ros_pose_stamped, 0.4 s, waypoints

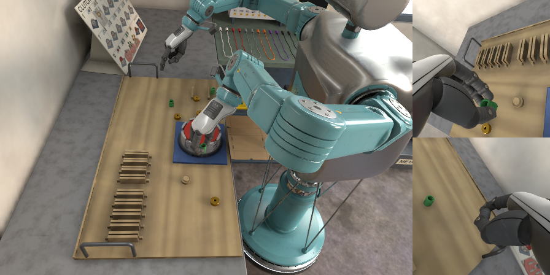R 537 -269 969, 0 1 -100, 90 43 0, 0, tips 33 78 95, 29 110 122, 5 40 64. L 453 177 1004, 0 0 -100, -70 -71 0, 10, tips 15 -33 124, 24 -56 125, 7 -59 125. Base. Camera 508 676 1552, -8 -69 -72, -100 4 8
right_pose: {position: {x: 0.5373, y: -0.2694, z: 0.9693}, orientation: {x: -0.536, y: -0.844, z: -0.002, w: 0.001}}
right_gripper: {position: 0.0000}
right_thumb: {thumb_x: 0.0330, thumb_y: 0.0781, thumb_z: 0.0949}
right_index: {index_x: 0.0291, index_y: 0.1097, index_z: 0.1217}
right_middle: {middle_x: 0.0054, middle_y: 0.0401, middle_z: 0.0638}
left_pose: {position: {x: 0.4533, y: 0.1773, z: 1.0041}, orientation: {x: -0.925, y: 0.380, z: -0.001, w: 0.001}}
left_gripper: {position: 0.0099}
left_thumb: {thumb_x: 0.0153, thumb_y: -0.0326, thumb_z: 0.1244}
left_index: {index_x: 0.0241, index_y: -0.0561, index_z: 0.1255}
left_middle: {middle_x: 0.0068, middle_y: -0.0590, middle_z: 0.1254}
base: {forward: 0.0000, left: 0.0000, turn_left: 0.000}

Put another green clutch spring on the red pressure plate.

right_pose: {position: {x: 0.5371, y: -0.2698, z: 0.9691}, orientation: {x: -0.536, y: -0.844, z: -0.003, w: 0.002}}
right_thumb: {thumb_x: 0.0332, thumb_y: 0.0788, thumb_z: 0.0946}
right_index: {index_x: 0.0291, index_y: 0.1088, index_z: 0.1215}
right_middle: {middle_x: 0.0054, middle_y: 0.0401, middle_z: 0.0637}
left_pose: {position: {x: 0.4320, y: 0.0718, z: 0.9995}, orientation: {x: -0.925, y: 0.380, z: 0.000, w: 0.001}}
left_gripper: {position: 0.0000}
left_thumb: {thumb_x: 0.0159, thumb_y: -0.0376, thumb_z: 0.1230}
left_index: {index_x: 0.0235, index_y: -0.0533, index_z: 0.1244}
left_middle: {middle_x: 0.0067, middle_y: -0.0560, middle_z: 0.1243}
